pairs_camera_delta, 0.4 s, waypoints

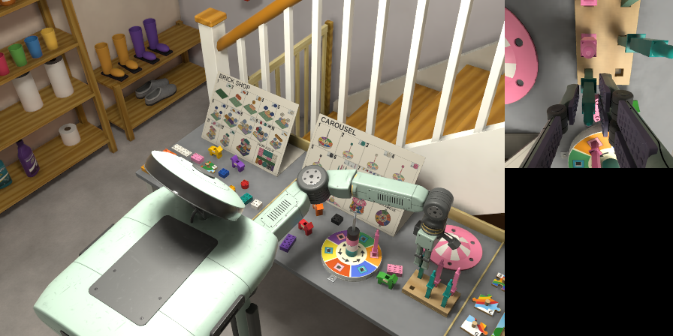R 529 280 1626, 6 74 67, -65 55 -53, 22. Base. Camera 1448, -6 -74 -67

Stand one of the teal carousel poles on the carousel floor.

position x=+0 y=+0 z=+1 grip=-22
